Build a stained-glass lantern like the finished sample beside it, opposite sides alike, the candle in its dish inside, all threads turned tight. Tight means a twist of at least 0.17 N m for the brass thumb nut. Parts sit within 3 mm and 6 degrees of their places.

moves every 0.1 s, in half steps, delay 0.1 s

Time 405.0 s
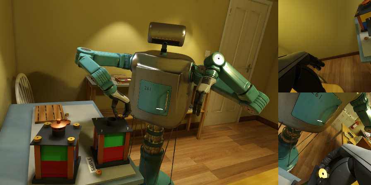C517 R488599477500600500596500527016t512532623i524561625m507563625e429540526 L572569452500600500542500591096t515512623i521394624m504394625e643561470

R500498500500524500500e487486519
R500498500500528500500t510528489m498484493
R500498500500530500500
R498498501500530500500
R500500500500528500500t511528489
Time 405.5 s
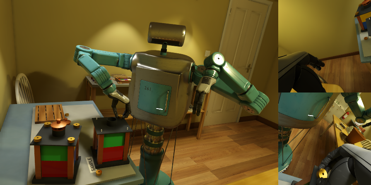C517 R488599477500600500600500506015t512532623i524561625m506563625e426537530 L572569452500600500542500591096t515512623i521394624m504394625e643561470

R500500500500528500500
R498498501500528500500
R500498500500522500500e495484512
R499500498500514500500t512528488
R500500500500510500500
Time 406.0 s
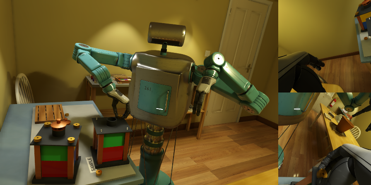C517 R488599478500600500598500483015t512532623i524561625m505563625e423535534 L572569452500600500542500591096t515512623i521394624m504394625e643561470

R500498500500512500500
R500498500500512500500
R498500501500510500500
R498500501500510500500
R498498501500510500500
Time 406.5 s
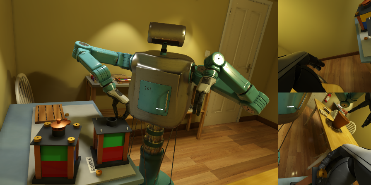C517 R488599478500600500597500474015t513532623i524561625m505563625e423533536 L572569452500600500542500591096t515512623i521394624m504394625e643561470

R500498500500510500500
R500500500500512500500t512528488m500483492
R498500501498512501500
R497498497498510501500t506526489
R496498495t494521491i499488496m500484494
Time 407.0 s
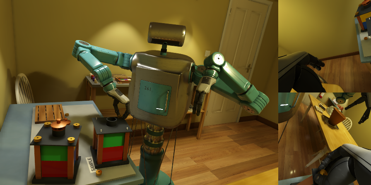C517 R489599478500600500594500466007t526539622i523558624m506563625e422532537 L573569452500600500542500591096t515512623i521394624m504394625e643561470

R496500498500504500500t492510496i499491497
hold
Rt493507497i499489496
Rt493503500i499490498m499497500
R500500500t492499501i500492498m499499500
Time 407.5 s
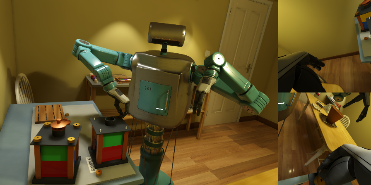C517 R489599478500600500593500462000t525550618i523557624m506551621e422531538 L573569452500600500542500591096t515512623i521394624m504394625e643561470

R504498499t492497502i499493498m500500501
R502492499t492495502i500494498m500501501
R500484500t492494503i500498499m501504502e503488500
R499474498t491487505i500502500m501507503e503484503
R500474500e503488503
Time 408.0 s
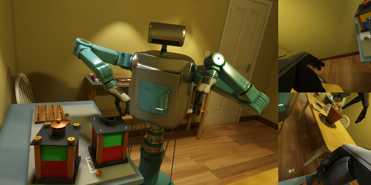C517 R489596478500600500593500462000t519544621i524556625m506554623e423530537 L572569452500600500542500591096t515512623i521394624m504394625e643561470

R500484500e501494502
Re500500500
hold
hold
R500498500t500496500i500504500m500504500
Rt500491500i500509500m500509500
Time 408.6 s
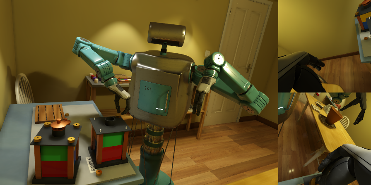C517 R489593478500600500593500462009t515535624i523558625m507558625e423528538 L572569452500600500542500591096t515512623i521394624m504394625e643561470

Rt500489500i500511500m500511500
hold
hold
hold
hold
R496500501
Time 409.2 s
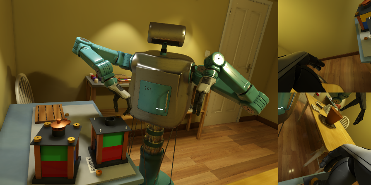C517 R489593477500600500593500463032t515524624i523570625m507570625e423528538 L572569452500600500542500591096t515512623i521394624m504394625e643561470

R491502502
R490502503
R488502502
R488502502
R491506502
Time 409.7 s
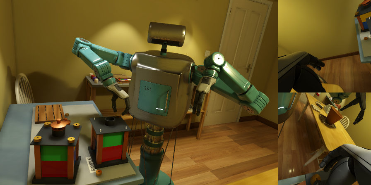C517 R487593478500600500593500463032t515523624i523570625m507570625e422529539 L572569452500600500542500591096t515512623i521394624m504394625e643561470

R496510501
R498512501
R500512500
R500512500
R500512500
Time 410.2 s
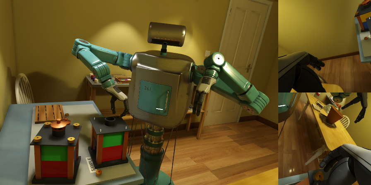C517 R486596478500600500593500463032t515523624i523570625m507570625e421530540 L572569452500600500542500591096t515512623i521394624m504394625e643561470

R500512500
R500510500
R500506500
hold
hold
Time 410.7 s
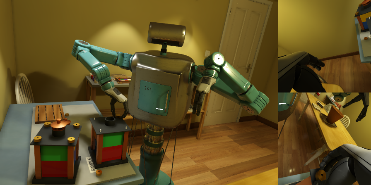C517 R486598478500600500593500462032t515523624i523570625m507570625e421532539 L572569452500600500542500591096t515512623i521394624m504394625e643561470

R497502500t500504500i500498500m500497500
R496502501500502500500t500510500i500493500m500491500
Rt500509500i500489500m500489500
Rt500505500i500493500m500494500
R500500500500502500500t500501499i501500500m499498499
Rt501513496i499496498m499493496
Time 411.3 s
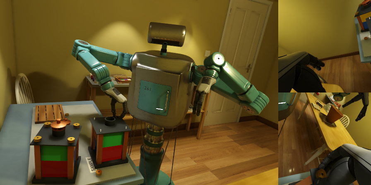C517 R485599478500600500592500462019t515529625i524563626m507564627e421532540 L572569452500600500542500591096t515512623i521394624m504394625e643561470

R498502501500506500500t502525491i498491496m499488494
R500500500500512500500t503532487i498486495m499484493
R500498500500520500500i498486495e501478507
R500498500500526500500t503527489i498488496m499486494
R502500499500528500500t503521492i498491497m500489495
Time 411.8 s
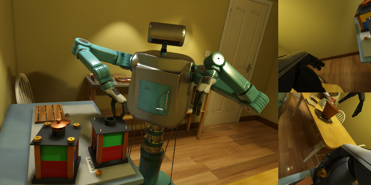C517 R485599478500600500587500451015t514532624i524562625m506563625e421529541 L572569452500600500542500591096t515512623i521394624m504394625e643561470

R502500499500528500500t504520493
R499498498500528500500t505524491i498490497m500487495
R500498500500528500500t507527489i498489496m499485493e507476505
R500500500500528500500t508530488i497487496m499483493e504484505
R500500497500528500500e500496503
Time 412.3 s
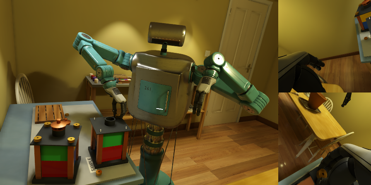C517 R485599479500600500572500431015t511532624i524561624m506564626e422522542 L572569452500600500542500591096t515512623i521394624m504394625e643561470

R500498497500522500500t511529488m499483492
R499498498500516500500
R497500497500512500500e497504503
R499500498500512500500
R499500498500512500500t514529488m501485493e496510501
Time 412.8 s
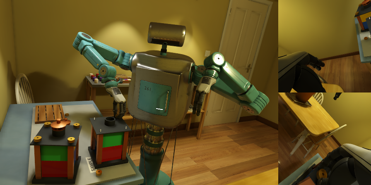C517 R486599478500600500561500420014t509532624i524561625m505562625e422522543 L572569452500600500542500591096t515512623i521394624m504394625e643561470

R499500498501510502500
R500500500501510502500
R503500503500510500500i497485494m499488495
R503500503500510500500
R503500503502510499500t513528488
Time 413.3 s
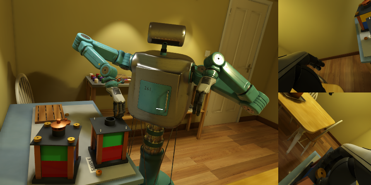C517 R485599478500600499553500415015t511532624i524563625m507561625e422523543 L572569452500600500542500591096t515512623i521394624m504394625e643561470

R504500502502510499500
R504500502500512500500
R503500503500518500500t514530488i497484494
R504500505502524499500
R505500503502520499500
